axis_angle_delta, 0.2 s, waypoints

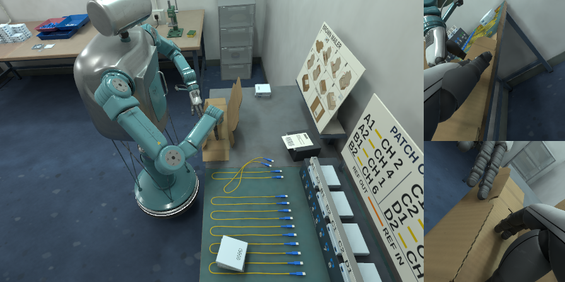R 411 -51 815, 8 2 -100, 4 100 2, 96, tips 15 -11 123, 21 106 124, 3 107 126. L 300 88 798, 9 -21 -97, -38 90 -23, 30, tips 56 -104 74, 27 -143 97, 8 -155 100. Base. Camera 456 -878 1621, -7 68 -73, 100 2 -7

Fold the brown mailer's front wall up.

right position: -0.2 0.0 -0.8; rotation: -0.86 0.50 0.00 1.4; thumb: 0.0 0.1 0.1; index: 0.0 0.0 0.0; middle: 0.1 0.2 0.0
left position: 0.8 0.2 -0.6; rotation: 0.13 0.34 0.93 1.0; gripper: 2.9; thumb: -0.1 0.0 0.0; middle: -0.9 0.0 -0.1
base: 0.1 0.1 0.0
